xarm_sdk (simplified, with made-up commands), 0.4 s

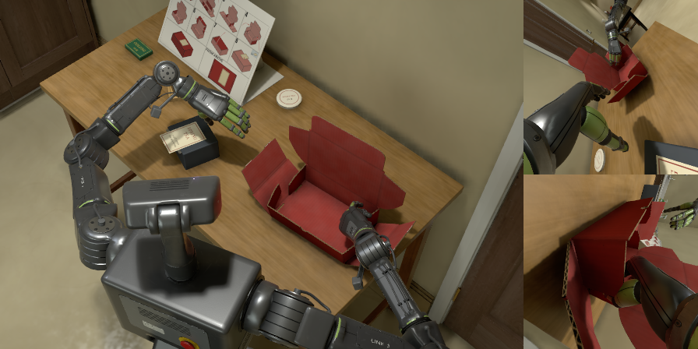R 472 -262 51, 78 -23 -58, 19 97 -12, 0, tips 18 40 123, 18 53 126, 7 52 124, -10 40 110, -27 70 110. L 539 174 158, 25 -31 -92, 20 94 -27, 96, tips 15 12 123, 21 -106 124, 4 -106 125, -12 -107 121, -28 -105 102. Base. Camera -481 -414 1497, 54 26 -80, 41 -91 -1
right.set_servo_cartesian([471.9, -262.0, 51.2, -167.9, 53.7, 178.6])
right.set_gripper_position(0)
right.move_thumb(17.6, 40.5, 123.2)
right.move_index(18.2, 53.2, 125.8)
right.move_middle(7.3, 52.0, 123.9)
right.move_ring(-10.4, 39.7, 110.1)
right.move_little(-27.3, 70.0, 109.7)
left.set_servo_cartesian([539.4, 173.9, 157.8, -163.8, 17.2, 173.2])
left.set_gripper_position(850)
left.move_thumb(14.9, 12.0, 122.7)
left.move_index(21.2, -105.9, 124.2)
left.move_middle(3.8, -106.2, 124.9)
left.move_ring(-12.3, -106.6, 121.5)
left.move_little(-28.4, -104.6, 102.1)
base.move(0.0, 0.0, 0.0)

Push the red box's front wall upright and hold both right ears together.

right.set_servo_cartesian([472.7, -264.7, 41.1, -168.2, 52.5, 178.2])
right.move_thumb(17.7, 54.1, 117.9)
right.move_index(18.9, 42.5, 121.8)
right.move_middle(6.4, 45.8, 120.8)
right.move_ring(-11.4, 45.6, 114.9)
right.move_little(-27.2, 70.1, 109.7)
left.set_servo_cartesian([540.0, 172.6, 157.8, -164.3, 17.1, 173.0])
left.move_thumb(15.0, 12.0, 122.7)
left.move_index(21.2, -106.3, 123.9)
left.move_middle(3.9, -106.8, 125.0)
left.move_ring(-12.5, -106.3, 121.4)
left.move_little(-28.4, -104.7, 102.2)
